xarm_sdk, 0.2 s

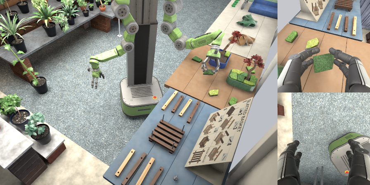R 120 -439 543, 0 0 -100, -86 51 0, 126, tips 18 -74 147, 18 74 147, -18 74 147, -18 -74 147. L 529 382 935, 64 -31 -70, -44 -90 0, 23, tips 18 21 144, 18 -18 143, -18 -36 146, -18 36 147. Base. Camera 1496 -315 1854, -67 13 -73, 17 99 2
right.set_servo_cartesian([119.9, -438.7, 543.4, -179.9, -0.1, -120.4])
right.set_gripper_position(850)
right.move_thumb(18.4, -73.9, 146.7)
right.move_index(18.4, 73.7, 146.7)
right.move_middle(-18.4, 73.7, 146.7)
right.move_ring(-18.4, -73.7, 146.7)
left.set_servo_cartesian([528.9, 381.5, 934.9, -179.9, -45.2, -26.4])
left.set_gripper_position(154)
left.move_thumb(18.3, 20.8, 144.0)
left.move_index(18.4, -18.1, 143.5)
left.move_middle(-18.4, -35.9, 146.2)
left.move_ring(-18.4, 36.1, 146.6)
base.move(0.0, 0.0, 0.0)

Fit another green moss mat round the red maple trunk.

right.set_servo_cartesian([120.0, -438.7, 543.3, -179.9, -0.1, -120.4])
right.move_thumb(18.4, -73.8, 146.7)
right.move_index(18.4, 73.6, 146.7)
right.move_middle(-18.4, 73.6, 146.7)
right.move_ring(-18.4, -73.6, 146.7)
left.set_servo_cartesian([529.0, 381.5, 934.9, -179.9, -45.2, -26.4])
left.set_gripper_position(151)
left.move_thumb(18.3, 20.7, 143.8)
left.move_index(18.4, -17.7, 143.4)
left.move_middle(-18.4, -22.1, 143.6)
left.move_ring(-18.4, 21.2, 143.9)
base.move(6.5, -6.6, 0.7)
